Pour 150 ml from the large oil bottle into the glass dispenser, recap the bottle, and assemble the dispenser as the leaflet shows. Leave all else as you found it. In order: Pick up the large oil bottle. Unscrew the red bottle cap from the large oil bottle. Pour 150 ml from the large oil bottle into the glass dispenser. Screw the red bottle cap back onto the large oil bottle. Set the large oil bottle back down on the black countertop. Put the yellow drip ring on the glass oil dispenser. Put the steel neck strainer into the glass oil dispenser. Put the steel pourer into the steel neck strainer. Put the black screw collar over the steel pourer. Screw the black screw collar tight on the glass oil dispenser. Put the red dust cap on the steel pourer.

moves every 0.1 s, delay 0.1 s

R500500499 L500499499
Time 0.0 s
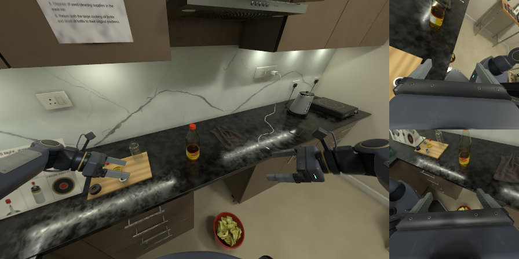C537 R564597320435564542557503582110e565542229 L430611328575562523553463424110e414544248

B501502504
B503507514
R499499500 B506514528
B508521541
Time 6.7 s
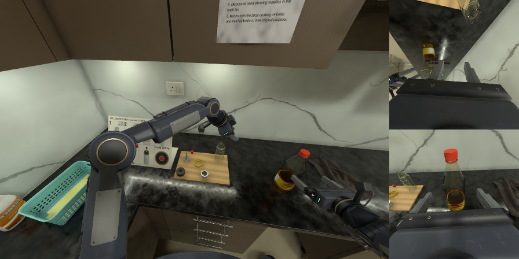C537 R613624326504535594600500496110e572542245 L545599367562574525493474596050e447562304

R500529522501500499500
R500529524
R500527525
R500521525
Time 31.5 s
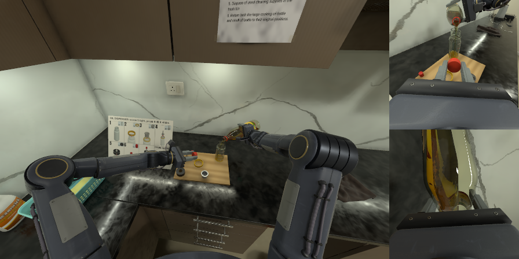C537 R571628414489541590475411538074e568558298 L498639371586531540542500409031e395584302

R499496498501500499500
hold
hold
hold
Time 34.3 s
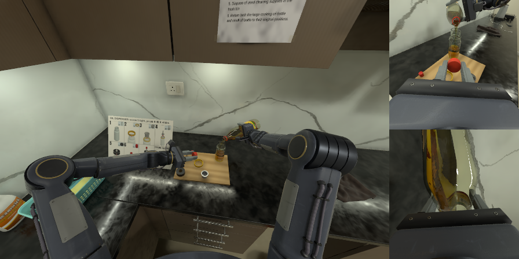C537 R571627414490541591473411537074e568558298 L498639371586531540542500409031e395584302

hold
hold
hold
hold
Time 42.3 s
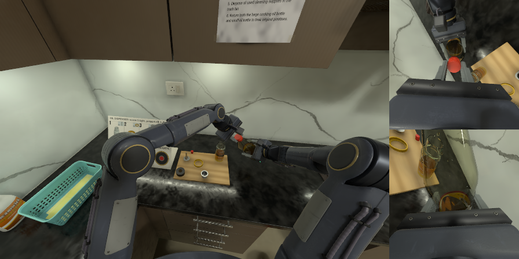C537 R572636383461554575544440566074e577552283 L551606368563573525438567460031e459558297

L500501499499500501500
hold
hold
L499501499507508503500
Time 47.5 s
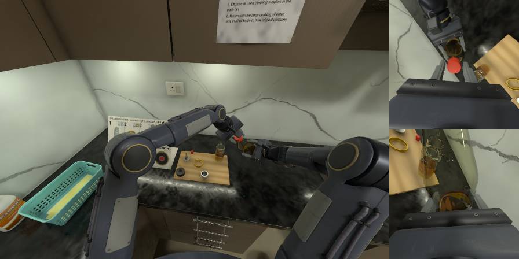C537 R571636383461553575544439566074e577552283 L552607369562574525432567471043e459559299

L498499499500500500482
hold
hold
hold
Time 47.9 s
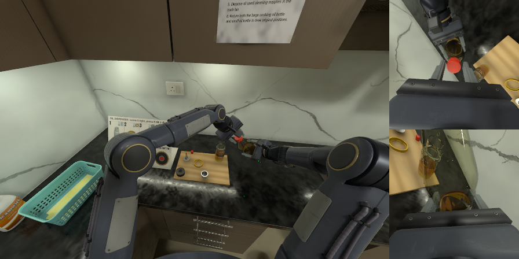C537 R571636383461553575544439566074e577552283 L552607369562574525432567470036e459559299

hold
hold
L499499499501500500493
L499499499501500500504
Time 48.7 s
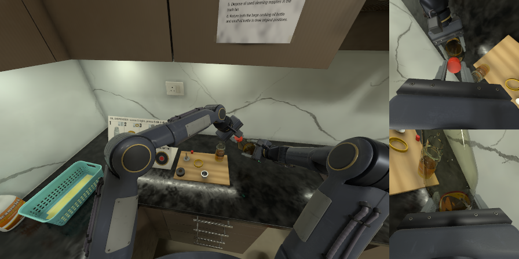C537 R571636383461553575544439566074e577552283 L552607369562574525432567471032e459559299

hold
L499500498507508502500
L499500498515518506500
L499499499522526509500
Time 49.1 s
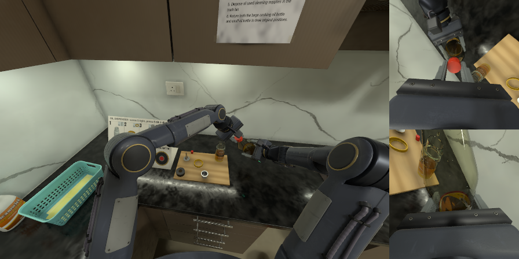C537 R571637383461553575544439566074e577552283 L552607369562574525428567482032e458559299

L499499499526532511500
L499500499528534511500
L499500498530535512500
R498498498500500501500 L499499498529535512500
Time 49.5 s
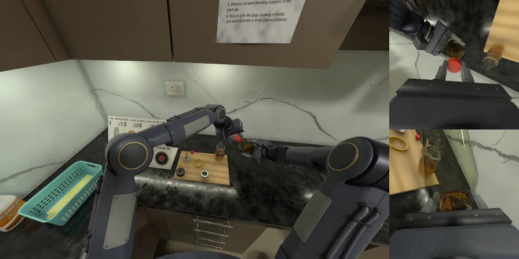C537 R571637383461553575544439566074e577552283 L552607369562574526426545550032e456561302

L500499498529535512500
R499498499 L500500499528535511500
L500500499529535511500
L499500498523528509500
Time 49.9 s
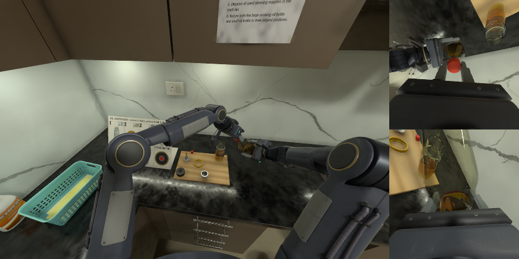C537 R571637383461553575544439566074e577552283 L552607369562574525455507589032e454564305

L499499498518523507500
L500499498515519505500
L500500498513517505500
L499500498512515505500
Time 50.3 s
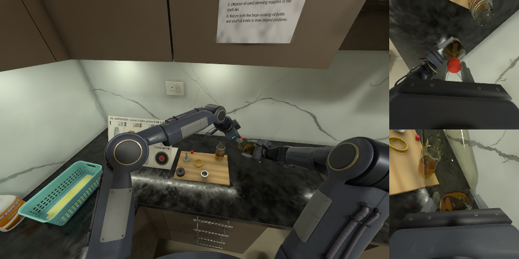C537 R571637382461553575544439566074e577552283 L552607369562574526487477597032e453565307

L499500498512516505500
L499500498512516505500
L500500498512516505500
L500500498513517505500
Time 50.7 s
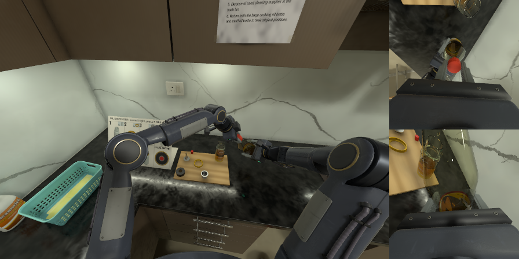C537 R572636383462553576545439565074e577552283 L552607369562574526514457589032e452566308

L499500498513516505500
R499498499500500500500 L499499499500500500500
hold
hold
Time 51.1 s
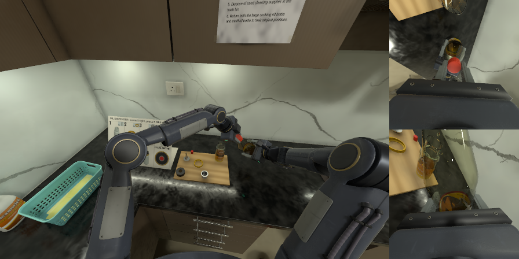C537 R571637383461553575545440566074e577552283 L552607369562574526521453586032e452566308

hold
R499497499502502500500
L499499499499498499521
hold
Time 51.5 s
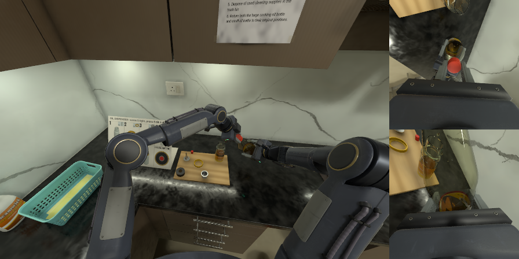C537 R571637382462553575545440566074e577552283 L552607369562574526521453586032e452566308

R500497499 L499499499
hold
hold
hold
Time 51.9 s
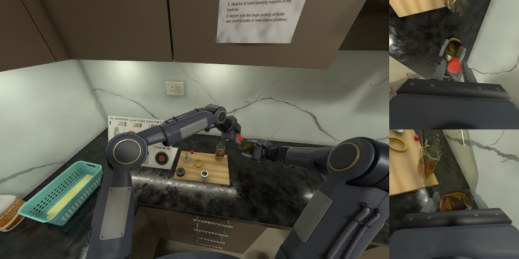C537 R572636383462552577546439564074e577552282 L552607369562574526519453586053e452566308

hold
hold
R499498499 L497496498
L494494497
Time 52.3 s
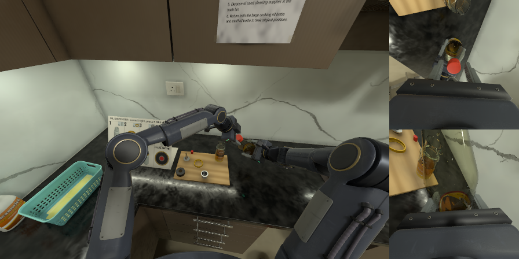C537 R572636383462552577546439564074e577552282 L552607369562574526519454587053e452566308

L491490495
L489487494
R500498497500501501500 L488486492497498499500
R502498496500502502500 L487487491494494497500
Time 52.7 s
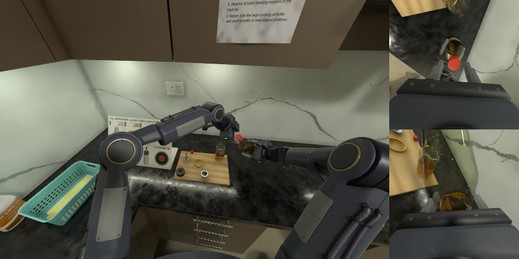C537 R572636383462552577547439564074e577552282 L549603367562574526518454587053e448563306

R505498494499503503500 L486491489491488495500
R507499492498504505500 L486496487486483493500
R510499489497506508500 L486500484481478490500
R513499487497507509500 L486504482478474488500
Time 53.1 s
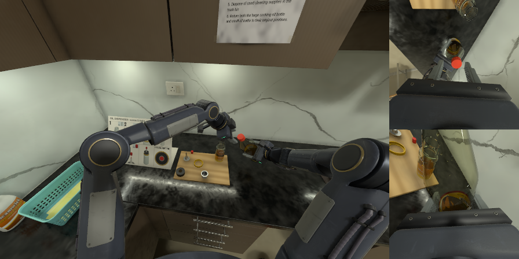C537 R574637380462551577554445563074e578552281 L543600363563573526496469595053e442558300

R515499485497509511500 L484506480476471487500
R517499483497510512500 L483508479475471487500
R519499482498511513500 L483508478474471486500
R520499482498512512500 L484508479474472486500
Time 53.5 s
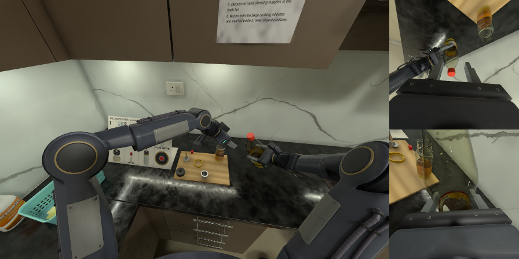C537 R582637374464548580572459557074e580551277 L537603354566570528452510587053e435551290

R521500481499513512500 L484508479473472486500
R521499481500513512500 L483508479473472487500
R522499481500514512500 L483508478473472487500
R522499480501514512500 L484508478473473486500
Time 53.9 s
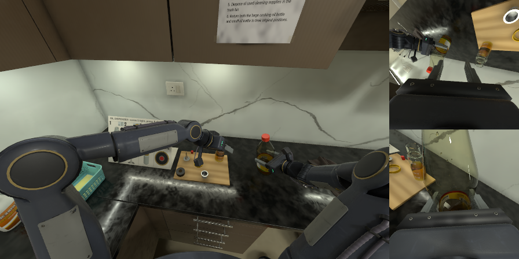C537 R592637365473543586589478539074e582550273 L529608345568568529428555541053e430547280

R524499479502515511500 L483508479473473486500
R525499479502515509500 L483508479473473486500
R525500478502515508500 L484508479473473486500
R523501479502514507500 L484508479473474486500
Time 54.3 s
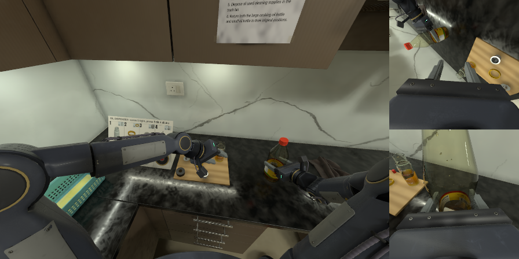C537 R602638357486537592598490520074e583550270 L523611337570565530434575491053e426544271

R521502481502513506500 L484508478471474485500
R518502484501511504500 L483508479472475486500
R514501488501508502500 L483508479472475486500
R510501490501506502500 L483508478471475485500
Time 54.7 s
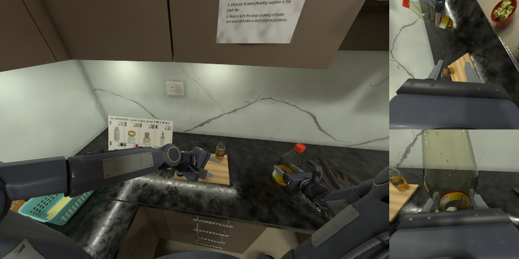C537 R611639350500534594600498501074e584550268 L516615328572563530465570438053e421543262

R505502494 L484508479472475485500
R502501497500501500500 L484508479472476486500
R500499499500501500500 L484508479472477486500
L485508480473478486500
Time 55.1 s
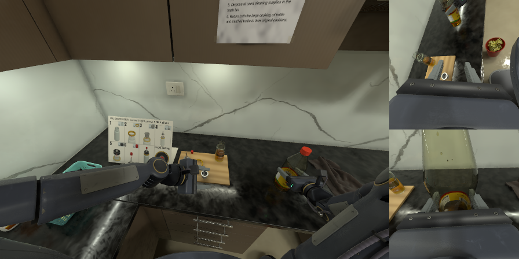C537 R614640348503534594600499497074e585550269 L509619319574560531508538408053e418543253

L488506484477481488500
L490505487482485491500
L493503490488491494500
L495502494492494496500
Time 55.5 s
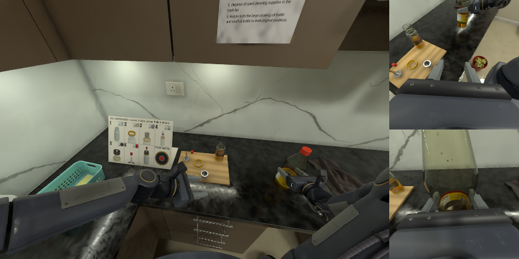C537 R614640348504534594600499496074e585550269 L504621313575558531537502407053e416543247

L497501497
hold
hold
hold
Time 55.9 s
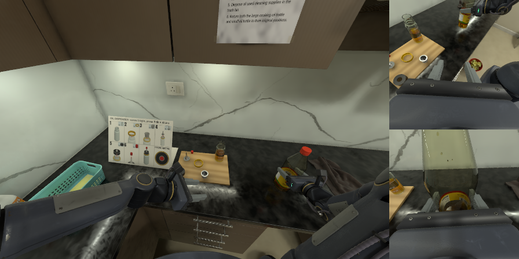C537 R614640348504534594600499496074e585550269 L503622312575558531540498408053e416543246

hold
hold
L500500499
hold
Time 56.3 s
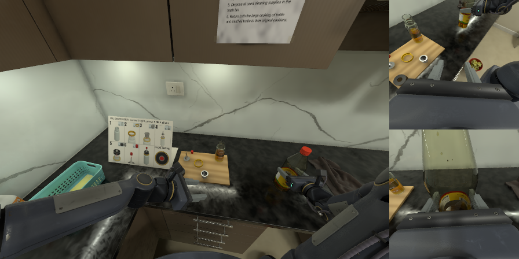C537 R614640348504534594600499496074e585550269 L503622312575558531540498408053e416543246

hold
hold
R499499498
R499501498
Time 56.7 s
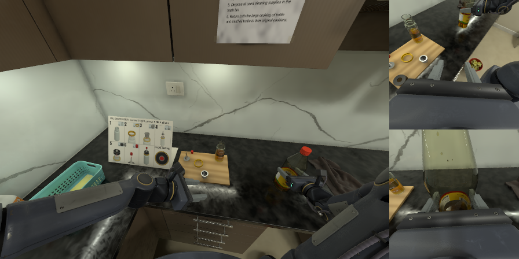C537 R614640348504534594600499496074e585550269 L504622312575558531539498408053e416543246

R499502499
R499503499
R499504499
R500505499
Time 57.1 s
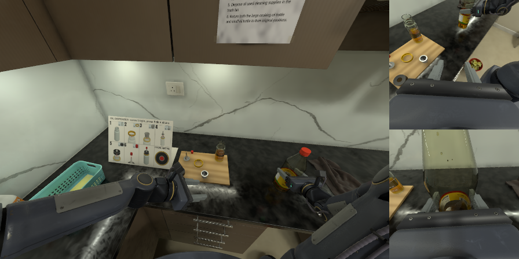C537 R613642348504534594600499496074e586551271 L504622312575558531539498408053e416543246

R500504499
R499503498
R499503498
R499503499
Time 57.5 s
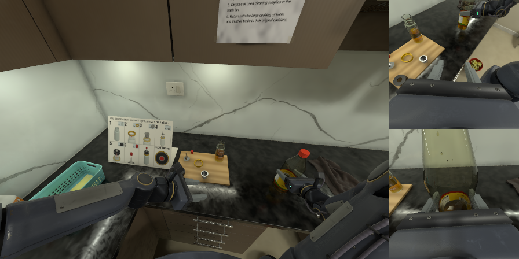C537 R614644348504534594600499496074e587553273 L504622312575558531540498408053e416543246

R499498499
hold
hold
hold
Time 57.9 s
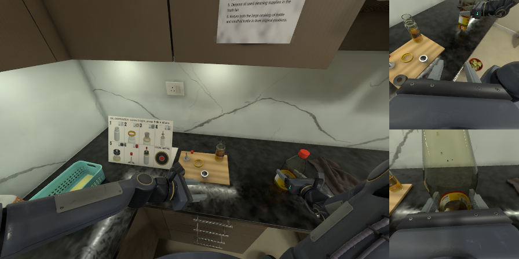C537 R614644348504534594600499496074e587552272 L504622312575558531540498408053e416543246

hold
hold
R499499499500500500536
hold
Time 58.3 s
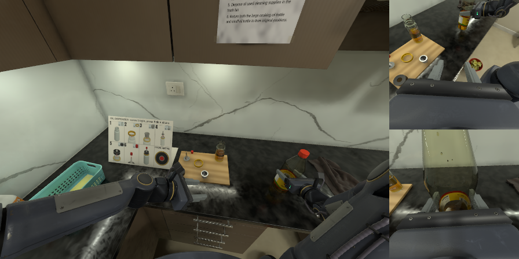C537 R614644348504534594600499496074e587552272 L504622312575558531539498408053e416543246

hold
hold
hold
hold
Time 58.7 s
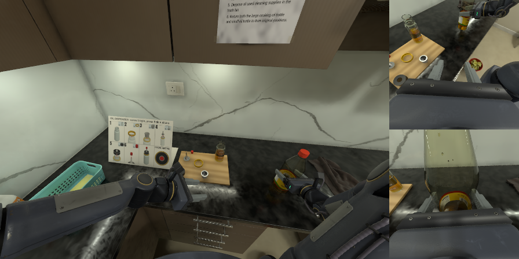C537 R614644348504534594600499496107e587552272 L504622312575558531539498408053e416543247

hold
hold
hold
hold
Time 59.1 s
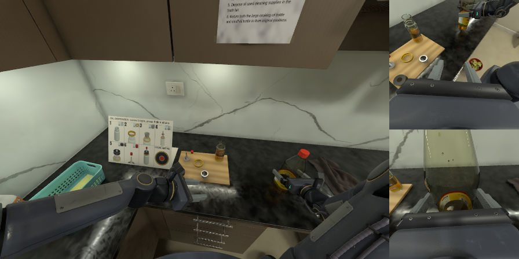C537 R614644348504534594600499496110e587552272 L504622312575558531539498408053e416543247

R500497494
R499495487
R498492477
R498490468
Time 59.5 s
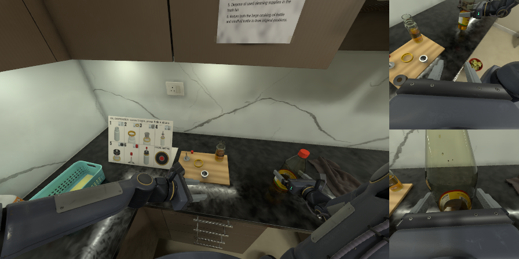C537 R613643344504534594600499496110e585551268 L504622312575558531539498408053e416543246

R498488462
R496488462500499500470
R490490468499498500500
R481494476498496500500
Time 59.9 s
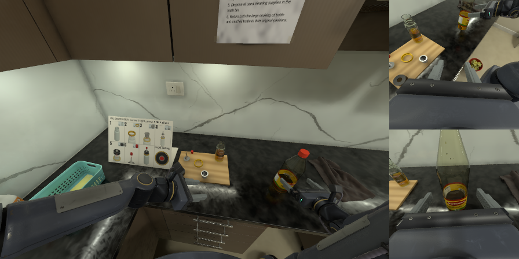C537 R612638329503534594600499497107e581546258 L504622312575558531539498408053e416543247

R467498485496494500500
R457501493494492500500
R449502501494490499500
R447504509493490499500
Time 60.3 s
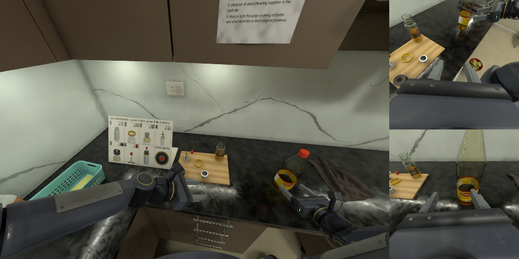C537 R597638324494541591600499507080e574543248 L504622312575558531539498408053e416543247

R446506517493489499500
R448507522493489499500
R448507525493489499500
R448507524493490498500
